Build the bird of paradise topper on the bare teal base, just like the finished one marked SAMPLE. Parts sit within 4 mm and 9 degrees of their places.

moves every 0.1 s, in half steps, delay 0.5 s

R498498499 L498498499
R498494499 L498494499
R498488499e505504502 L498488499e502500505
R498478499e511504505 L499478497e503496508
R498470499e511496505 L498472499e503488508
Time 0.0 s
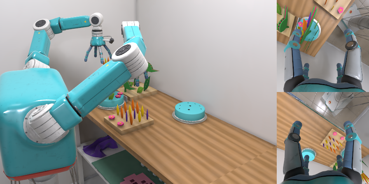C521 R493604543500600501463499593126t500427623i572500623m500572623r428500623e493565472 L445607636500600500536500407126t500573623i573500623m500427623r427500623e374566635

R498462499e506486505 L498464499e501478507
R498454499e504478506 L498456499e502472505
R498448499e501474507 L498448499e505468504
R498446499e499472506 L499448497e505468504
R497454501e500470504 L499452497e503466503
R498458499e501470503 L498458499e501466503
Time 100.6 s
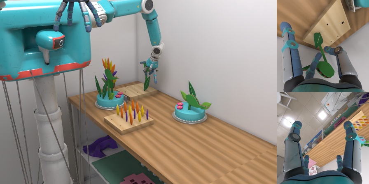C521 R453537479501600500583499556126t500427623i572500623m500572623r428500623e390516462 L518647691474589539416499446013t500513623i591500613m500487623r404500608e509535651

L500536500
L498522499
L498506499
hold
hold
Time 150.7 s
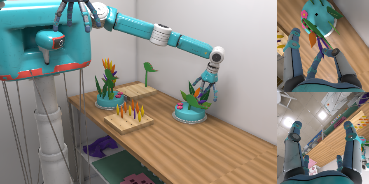C521 R453537478501600500583499555126t500427623i572500623m500572623r428500623e390516462 L588638590485597519582502557000t500505622i576500622m500494623r425500621e528566594

hold
hold
hold
hold
hold
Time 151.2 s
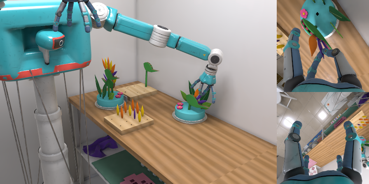C521 R453537478501600500583499555126t500427623i572500623m500572623r428500623e390516462 L586642592484597516581504559000t500505622i576500622m500494623r425500621e527568597

hold
Lt500492496m500513493
L499500502t500499500m500501500
Lt500501500m500499500
Lt500502499m500497499
Lt500504499m500497499
L500492500t500508500i506500497m500491500r494500497
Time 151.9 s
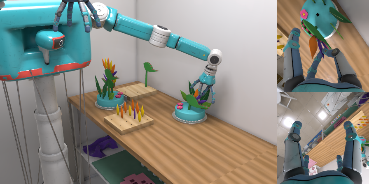C521 R453537478501600500583499555126t500427623i572500623m500572623r428500623e390516462 L586643592484597516581503559000t500505622i576500622m500494623r425500621e527569597

L505476489t500510500i512500493m500490500r490500495
L511458481t500508501r485500492
L507440484i511500493
L499428493i510500493r489500493
L479438502i508500494
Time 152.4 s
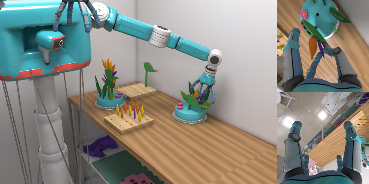C521 R453537478501600500583499555126t500427623i572500623m500572623r428500623e390516462 L586643592484597516581504559005t500509622i576500622m500491623r424500621e527569597

L454460503i505500496r496500496
L440476501500502500500r497500498
L430480499r497500497
L413482498500502500500i501500499
L396484497502502501500r499500499
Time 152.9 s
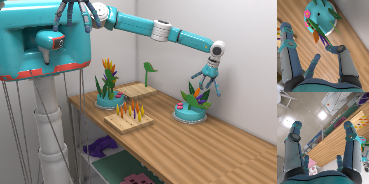C521 R453537478501600500583499555126t500427623i572500623m500572623r428500623e390516462 L587630589484597517581503559024t500519623i592500612m500482623r407500611e529563601

L387490497502502501500
L385498496502502501500
L387508497
L390516496502502501500i502500498
L392526497
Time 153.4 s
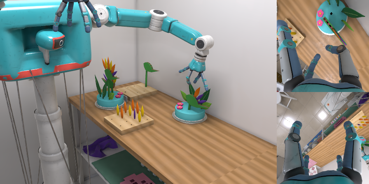C521 R453537478500600500583499555126t500427623i572500623m500572623r428500623e390516462 L568624589485597518582502558024t500519623i596500609m500481623r404500609e525553624

L393534498502502501500
L397540499502502501500
L400548498502502501500
L406560499502502501500
L418572498
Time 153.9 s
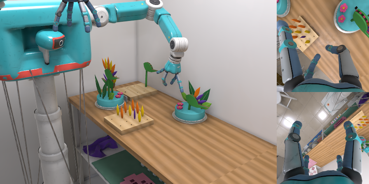C521 R453537478501600500583499555126t500427623i572500623m500572623r428500623e390516462 L537627588485597520583501556024t500519623i595500610m500481623r404500609e521540635

L437586498
L458590501501502498500
L479576502
L493552501500500500500
L497524501
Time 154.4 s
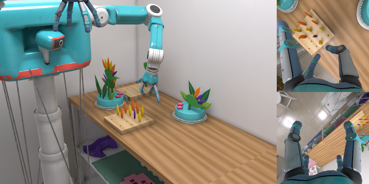C521 R453537478501600500583499555126t500427623i572500623m500572623r428500623e390516462 L510641587485596522584501555024t500519623i595500610m500481623r404500609e519548637

L499506502
hold
hold
hold
hold
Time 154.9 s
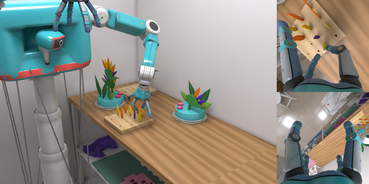C521 R453537478501600500583499555126t500427623i572500623m500572623r428500623e390516462 L503660587485596522584501554024t500519623i595500610m500481623r404500609e516569635

hold
L498514499t500495500i501500499m500504500
L498530499
L498530499502500501500t500495500m500504500
L500522500t500495500i502500498m500504500
L499512502t500495500m500504500
Lt500495500m500504500
Lt500495500m500505500
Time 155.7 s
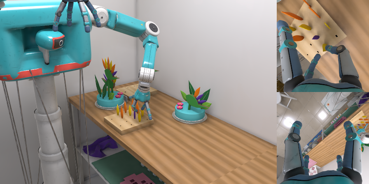C521 R452537478501600500583499555126t500427623i572500623m500572623r428500623e390516462 L503663587485596522584501555021t500516623i595500610m500483623r404500609e515570635

Lt500495500m500505500
Lt500495500m500505500
Lm500505500
Lt500496498i502500498m500506497
L498496499t500490493i499500500m500515490r504500503
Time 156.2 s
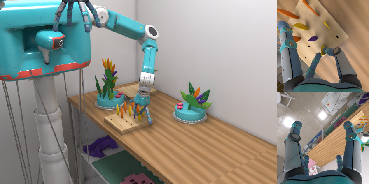C521 R453537478501600500583499555126t500427623i572500623m500572623r428500623e390516462 L503668587485596523584501555007t500509623i594500611m500488623r404500609e514575634

L500484500t500484488i497500502m500522483r505500504
L500470500t500483488i495500504m500523483r505500504
L499458502i496500503r505500504
L499456502i497500502r505500504
L500470500r506500504
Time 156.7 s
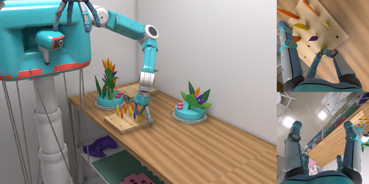C521 R453537478501600500583499555126t500427623i572500623m500572623r428500623e390516462 L503667587485596523584500555000t500505624i594500611m500492624r404500609e514575634

Lr506500504
Li501500499r506500504
Lr506500503
L499498502r506500503
hold
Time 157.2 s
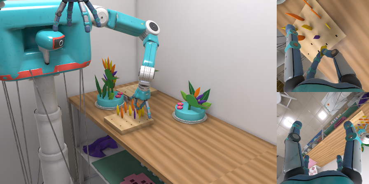C521 R452537478501600500583499555126t500427623i572500623m500572623r428500623e390516462 L503659587485596523584500554000t500504623i585500618m500493622r412500615e516569635

Lr505500502
hold
L503494503498500499500
L516478509495500496500
L531458519494500495500
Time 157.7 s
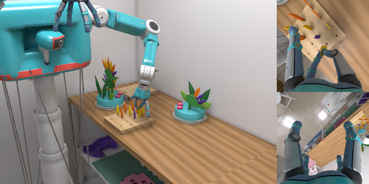C521 R453537478501600500583499555126t500427623i572500623m500572623r428500623e390516462 L503659587485596523584500555000t500504623i581500620m500493622r420500620e516568635

L548438530490500493500
L560426538486500492500
L565422541484500491500
L569426542484500491500
L572436544483500490500
L580446547481500489500
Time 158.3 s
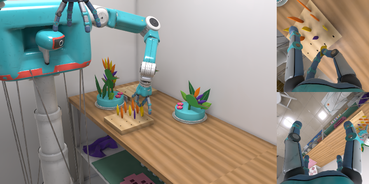C521 R453537478501600500583499555126t500427623i572500623m500572623r428500623e390516462 L506654589487597520584500554000t500504623i581500620m500493622r424500621e517562638

L584458552480500486500
L588472553480500486500
L588488553480500486500
L585500550480502486500
L580514547480502486500
